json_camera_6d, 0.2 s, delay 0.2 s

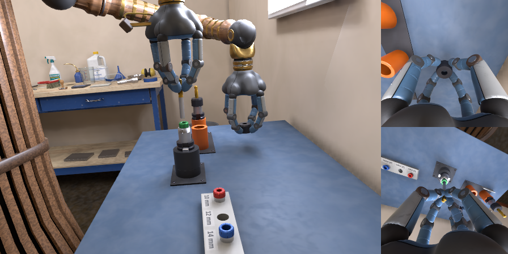R -27 -103 677, 9 96 28, 42 -29 86, 5, tips 0 -13 178, 11 0 178, 0 12 178, -14 0 178. L 175 -2 891, 9 96 28, 70 -26 67, 35, tips 0 27 178, 27 1 179, 1 -28 178, -27 0 178. Camera 330, -9 -96 -28
{"right": {"position": [-0.027, -0.103, 0.677], "rotation": [-0.903, -0.043, 0.428, 0.421, -0.289, 0.860], "gripper": 0.005, "thumb": [0.000, -0.013, 0.178], "index": [0.011, 0.000, 0.178], "middle": [0.000, 0.012, 0.178], "ring": [-0.014, 0.000, 0.178]}, "left": {"position": [0.175, -0.002, 0.891], "rotation": [-0.711, -0.139, 0.690, 0.698, -0.258, 0.668], "gripper": 0.035, "thumb": [0.000, 0.027, 0.178], "index": [0.027, 0.001, 0.179], "middle": [0.001, -0.028, 0.178], "ring": [-0.027, 0.000, 0.178]}}

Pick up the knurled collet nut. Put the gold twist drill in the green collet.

{"right": {"position": [-0.025, -0.096, 0.679], "rotation": [-0.903, -0.043, 0.428, 0.421, -0.290, 0.860], "gripper": 0.000, "thumb": [0.000, 0.005, 0.166], "index": [-0.017, 0.000, 0.159], "middle": [0.000, -0.016, 0.158], "ring": [0.014, 0.001, 0.159]}, "left": {"position": [0.175, -0.002, 0.891], "rotation": [-0.711, -0.139, 0.690, 0.698, -0.259, 0.668], "gripper": 0.020, "thumb": [0.000, 0.008, 0.168], "index": [-0.001, 0.001, 0.163], "middle": [0.002, 0.000, 0.162], "ring": [0.000, -0.001, 0.162]}}
